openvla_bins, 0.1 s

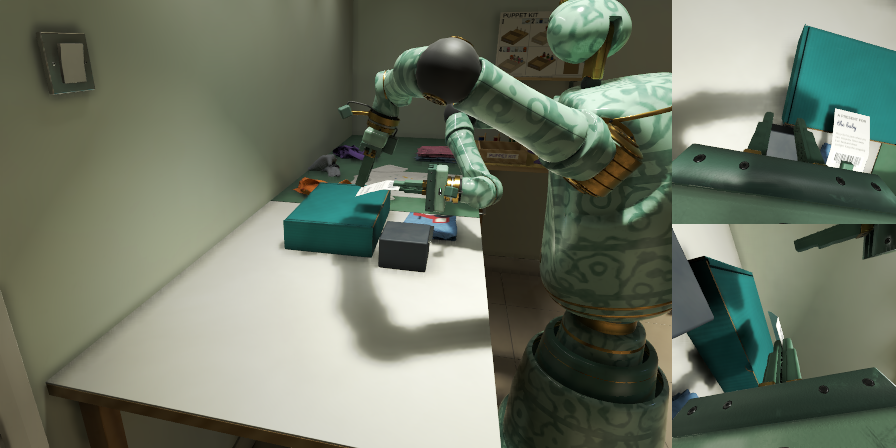R 159 -98 1160, -97 -9 23, -1 -92 -39, 0. L 61 -103 1033, -29 86 42, 24 -36 90, 30. Base. Camera 1266, 0 -93 -37

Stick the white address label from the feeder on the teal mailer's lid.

128 128 128 128 128 128 0 128 128 128 128 128 128 70 135 127 128
